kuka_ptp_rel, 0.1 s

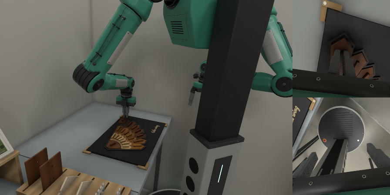R joints -40 3 -18 132 0 -91 9, 177 -132 179, -3 15 -99, 12 -98 -16, 110. L joints 6 34 -46 97 28 -76 8, 383 232 53, -1 0 -100, -57 -82 0, 7. Torso joints 945. Base. Camera -623 543 561, 86 -38 -34, -38 -92 7

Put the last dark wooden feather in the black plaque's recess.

L: PTP_REL {A1 0.00, A2 -0.12, A3 -0.05, A4 -0.35, A5 -0.07, A6 0.25, A7 -0.09}
L: GRIP(6.4)
